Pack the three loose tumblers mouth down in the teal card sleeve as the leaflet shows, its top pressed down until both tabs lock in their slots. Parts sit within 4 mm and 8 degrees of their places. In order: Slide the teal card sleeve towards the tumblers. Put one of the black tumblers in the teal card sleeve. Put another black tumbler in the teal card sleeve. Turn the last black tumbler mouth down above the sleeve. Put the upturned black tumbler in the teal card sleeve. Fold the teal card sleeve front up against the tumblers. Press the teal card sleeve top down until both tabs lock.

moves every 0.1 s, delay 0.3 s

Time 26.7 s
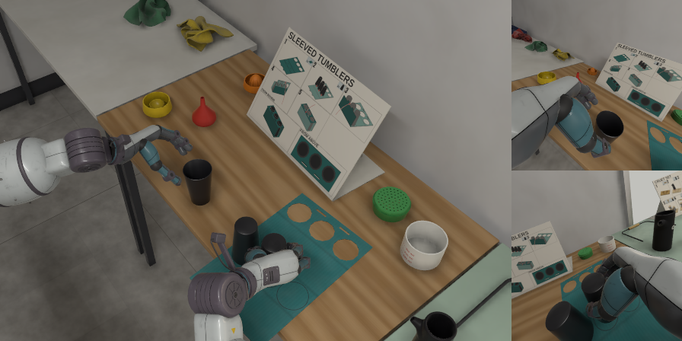C548 R513757422498566575600500503053t521520653i530592654m505596654e488782282 L454749484572569493490501401090t522497653i530387654m506387654e303741434

R496512503t501514498i500492499m500494499 L519519498t500497500i500503500
R497510502t500505500i500497500m500498500 L516516498t500491500i500506500m500504500
R499506501t499500500i500501500m500501500 L513511497t500497500i500504500m500503500
Rt500499500 L507506499t499496500i500505500m500505500
Ri500501500m500501500 L502502500t499496500i500506500m500505500
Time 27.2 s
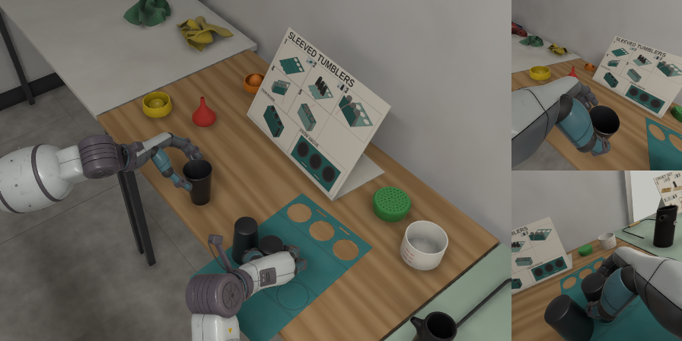C548 R511761423498567574600500503053t522520653i530592654m505595654e486783282 L461756484572569491489499401084t522494653i530389654m506389654e310747433

Rt500499500i500501500m500501500 Lm500505500
Rt500497500i500503500m500503500 Lt500496500i500505500m500505500
Rt499494500i500508500m500507500 Lt500501500i500505500m500505500
R500499498t499493500i500509500m500508500e504497498 Li499500500m500505500
R500492490i500507500m500505500 Li500499500m500505500
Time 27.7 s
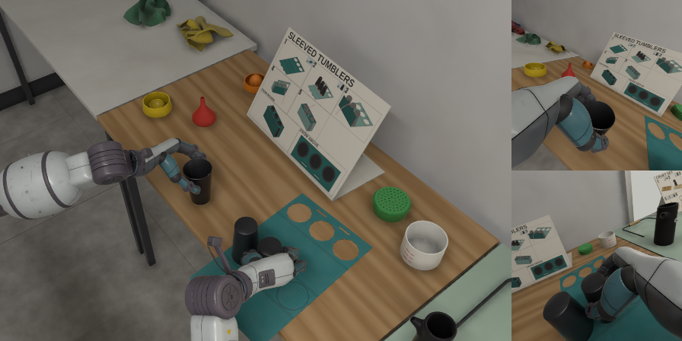C548 R511763423497567574600500503057t522518653i530594654m505597655e485784282 L465759483572569492489499401068t521486653i530399654m506396654e314750432

R501482481t500498500 Lm500501500
R504475474502500503500 Lt501492500i500505500m500501500
R508472472505499505500t500499500i500502500m501501500e508497482 Lt501485499i500510499m500503499
R513477479509499508500t500497500i500504500m501503500e505499481 Lt501481498i500512499m500506499
R517484489512499511500m500503500e499502485 L501498500
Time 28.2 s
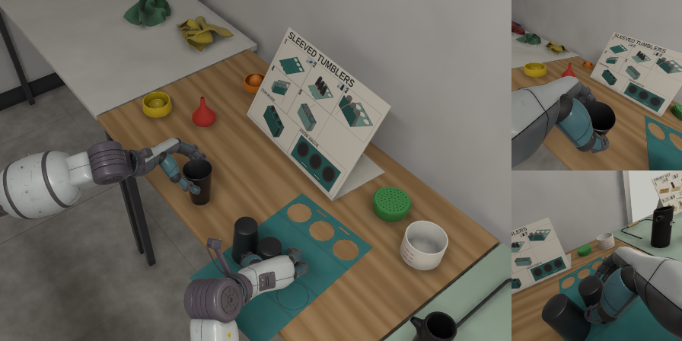C548 R511759419498567575600500503073t521511654i530604654m505605655e487783279 L465759483572569492489499401067t521488653i530399654m506401655e314750432

R518488494513499513500e496504488 L501487500t501481498i500513499m500508499e501493505
R518488494513499513500 L502477499498500498500t501482498e502491507
R517488495513499512500 L506476495494500494500e504497503
R515488497514500512500 L511482492489500491500e506505499
R512488500514500513500 L513486491487500488500e508509496
